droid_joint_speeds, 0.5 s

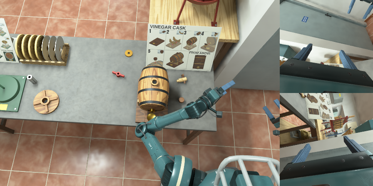R joints 64 63 -89 96 -130 -22 -67, 576 -200 161, 71 71 -1, 0 1 100, 110. L joints 40 36 -25 129 -138 53 -67, 510 88 344, 78 -63 -8, -8 3 -100, 90. Torso joints 417. Base. Camera -15 355 1377, 34 11 -93, 31 -95 0

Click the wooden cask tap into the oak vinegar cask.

[0.00, 0.00, 0.00, 0.00, 0.00, 0.00, 0.00, 0.00, 0.37, -0.16, -0.11, -0.60, -0.03, 0.43, 0.19, 0.36, 0.000, 0.000, 0.000, 0.000]
